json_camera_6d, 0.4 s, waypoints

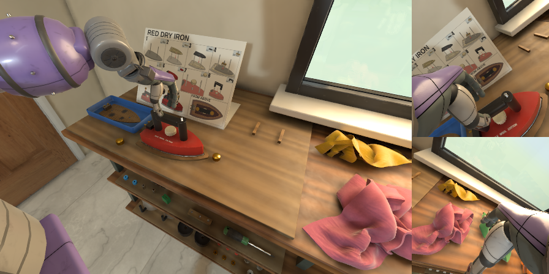R 382 143 201, 0 73 68, 65 -52 55, 96, tips 15 -12 123, 21 106 124, 4 106 125, -13 107 122. L -114 -84 530, -1 72 69, -49 60 -63, 35, tips 14 -22 125, 23 -71 125, 6 -72 125, -10 -40 66. Base. Head 41 43. Camera 459, 0 -73 -68
{"right": {"position": [0.382, 0.143, 0.201], "rotation": [-0.756, -0.446, 0.479, 0.654, -0.515, 0.553], "gripper": 0.096, "thumb": [0.015, -0.012, 0.123], "index": [0.021, 0.106, 0.124], "middle": [0.004, 0.106, 0.125], "ring": [-0.013, 0.107, 0.122]}, "left": {"position": [-0.114, -0.084, 0.530], "rotation": [0.872, 0.347, -0.346, -0.490, 0.599, -0.634], "gripper": 0.035, "thumb": [0.014, -0.022, 0.125], "index": [0.023, -0.071, 0.125], "middle": [0.006, -0.072, 0.125], "ring": [-0.010, -0.040, 0.066]}, "base": [0.000, 0.000, 0.000], "head": [0.713, 0.750]}

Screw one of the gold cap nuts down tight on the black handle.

{"right": {"position": [0.382, 0.142, 0.201], "rotation": [-0.756, -0.446, 0.479, 0.654, -0.515, 0.554], "gripper": 0.096, "thumb": [0.015, -0.012, 0.123], "index": [0.021, 0.106, 0.124], "middle": [0.004, 0.106, 0.125], "ring": [-0.013, 0.107, 0.122]}, "left": {"position": [-0.172, -0.103, 0.513], "rotation": [0.749, 0.462, -0.476, -0.663, 0.510, -0.548], "gripper": 0.035, "thumb": [0.015, -0.022, 0.125], "index": [0.023, -0.072, 0.125], "middle": [0.006, -0.072, 0.125], "ring": [-0.010, -0.041, 0.066]}, "base": [0.000, 0.000, 0.000], "head": [0.712, 0.751]}
